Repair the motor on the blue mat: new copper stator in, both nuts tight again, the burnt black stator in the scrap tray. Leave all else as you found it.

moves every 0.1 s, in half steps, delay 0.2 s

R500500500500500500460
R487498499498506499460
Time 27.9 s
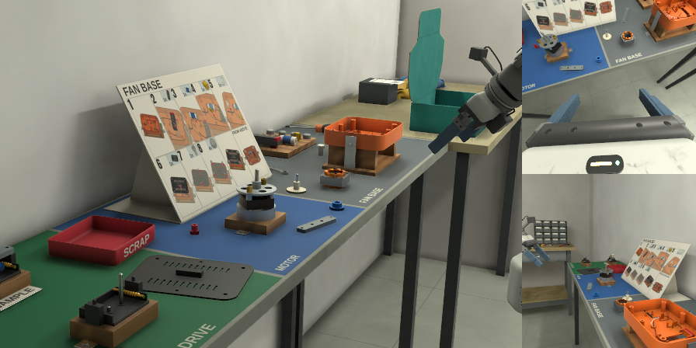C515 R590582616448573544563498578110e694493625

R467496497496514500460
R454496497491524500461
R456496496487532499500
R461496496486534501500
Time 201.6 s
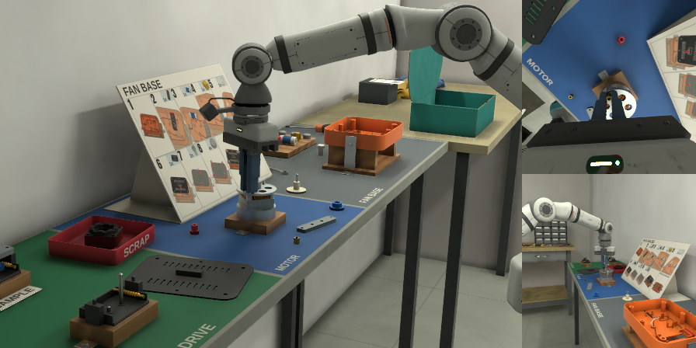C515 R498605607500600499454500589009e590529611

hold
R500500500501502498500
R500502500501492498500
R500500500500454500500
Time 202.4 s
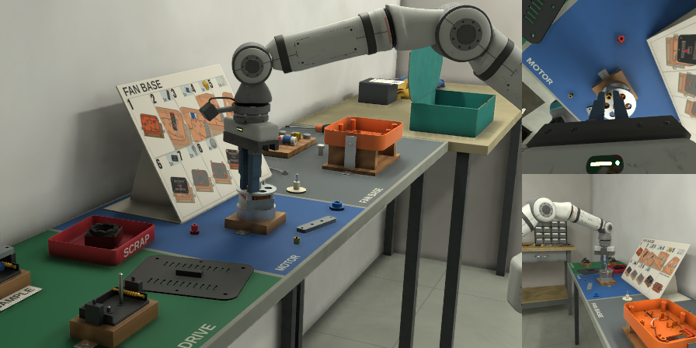C515 R498605607500600500425500566015e589529611

R500500500500384500500
R500500500500384500500
R500500500498384499500
R501498498498386499500
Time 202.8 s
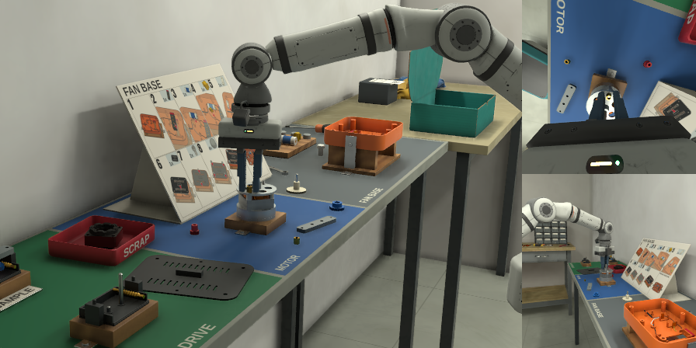C515 R498605608500600500401500488015e589529610

R500500500500386500500
R502500501500384500500
R502500501500384500500
R500500500500384500500
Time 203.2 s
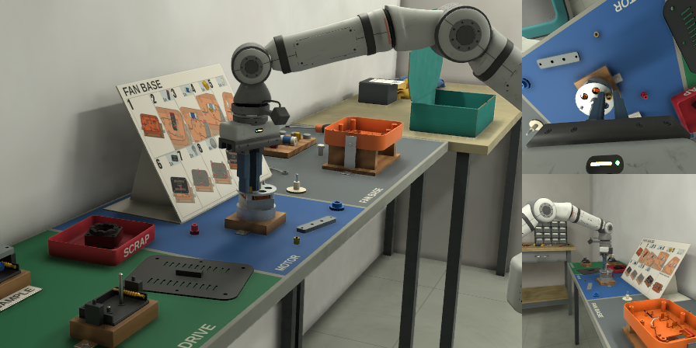C515 R498605608500600500442500419015e589529610

R500498500500384500500
R500498500500384500500
R500500500500386500500
R500500500500386500500
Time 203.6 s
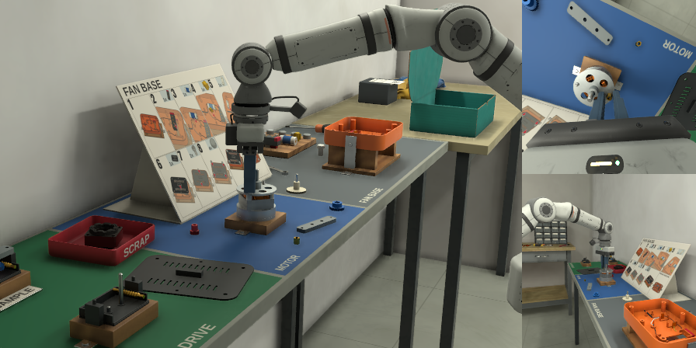C515 R498605608500600500522500402015e589529610

R500500500500384500500
R500500500500384500500
R500498500500384500500
R500498500500386500500
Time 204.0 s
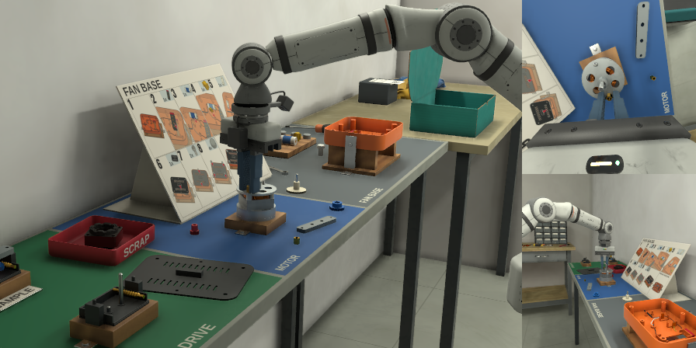C515 R498605608500600500587500451015e589529610

R500498500500386500500
R501500498500384500500
R501500498500388500500
R500500500500408500500
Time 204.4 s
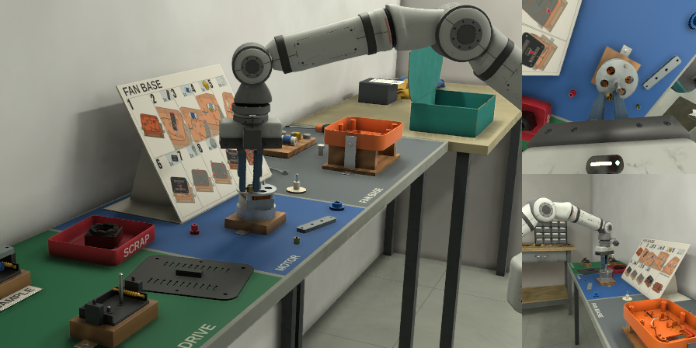C515 R498605608500600500595500531015e590529610

R500500500500432500500
R500500500500462500500
hold
hold
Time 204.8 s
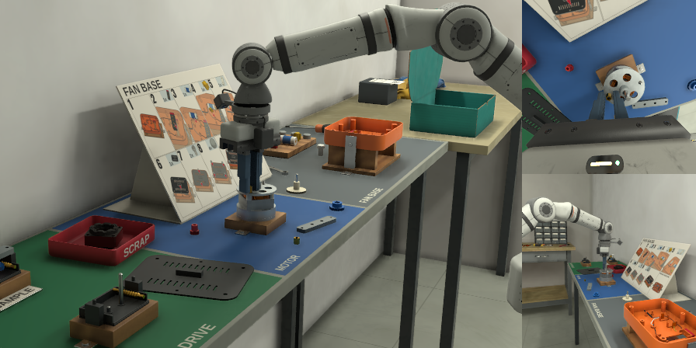C515 R498605607500600500567500574015e590529610

R500498500500500500485
hold
hold
R500500500
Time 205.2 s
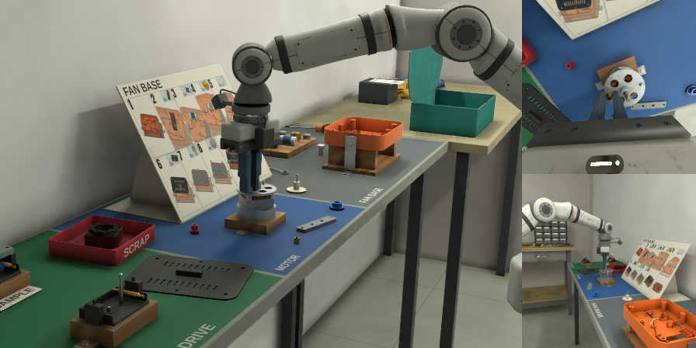C515 R498605607500600500566500575010e590529610

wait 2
R500500500500544500500
R500500500500590500500
R500500500500610500500
R500500500500610500500
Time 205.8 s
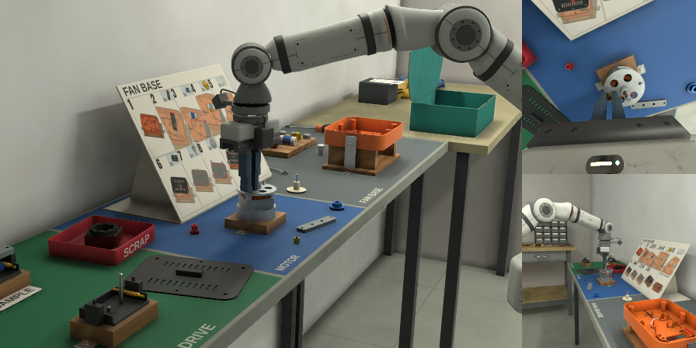C515 R498605607500600500581500559009e589529610

R500500500502610501500
R500500500502610501500
R500500500502610501500
R500500500502610501500
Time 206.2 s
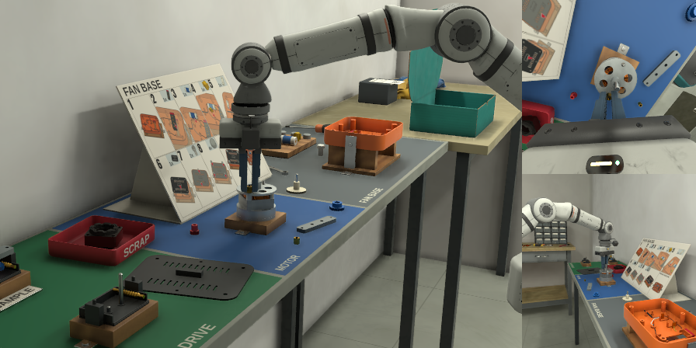C515 R498605607500600500599500484009e589529610

R500500500502610501500
R500500500500610500500
R500500500501610498500
R500500500501610498500
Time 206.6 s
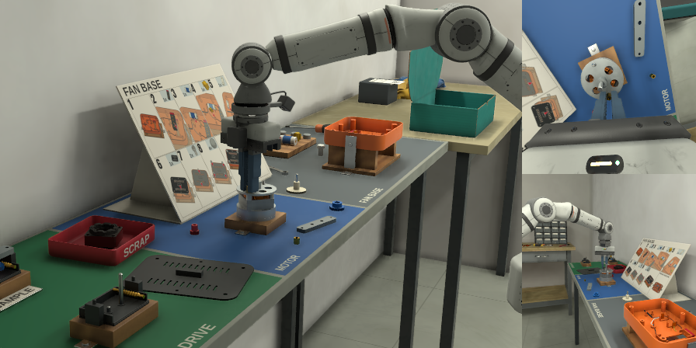C515 R498605607500600500557500418009e589529611

R500500500500610500500
R500500500500610500500
R500500500501610498500
R500500500501608498500
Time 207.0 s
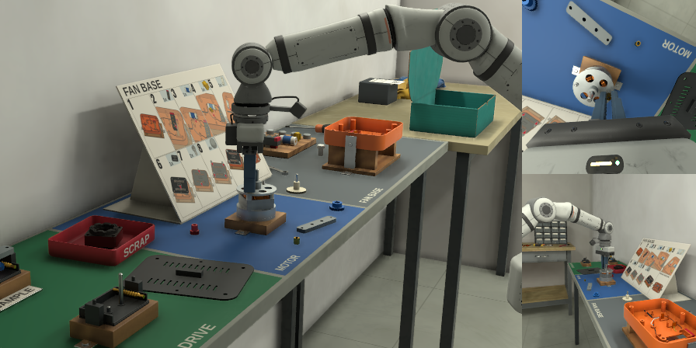C515 R498605607500600500481500402009e589529611

R500500500501590498500
R500500500500568500500
R500500500500540500500
hold
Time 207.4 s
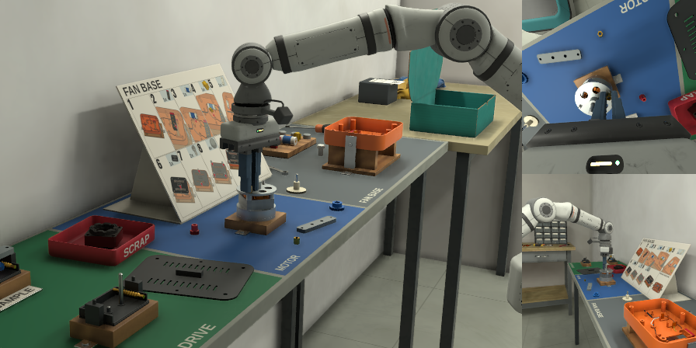C515 R498605607500600500423500436009e589529611

hold
hold
R500500500500540500500
R500500500500578500500
